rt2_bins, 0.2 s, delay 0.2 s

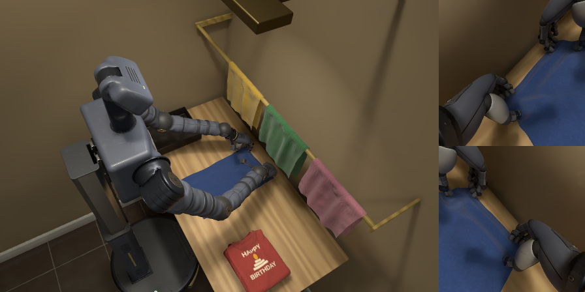R 635 -90 817, 5 5 -100, 94 34 6, 39, tips 15 20 124, 21 74 126, 4 75 125, -12 73 121, -28 75 109. L 631 93 817, 5 -4 -100, -96 27 -6, 40, tips 15 -19 125, 21 -74 125, 4 -74 125, -12 -73 121, -28 -75 109. Base. Camera -52 -693 2248, 33 49 -81, 86 -50 4

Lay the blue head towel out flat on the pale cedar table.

0 126 127 128 129 127 128 192 128 139 126 128 122 127 127 125 127 128 128 128 128 128 128 126 129 128 128 127 128 178 128 126 128 128 131 128 128 131 128 128 129 128 128 128 128 128 128 128
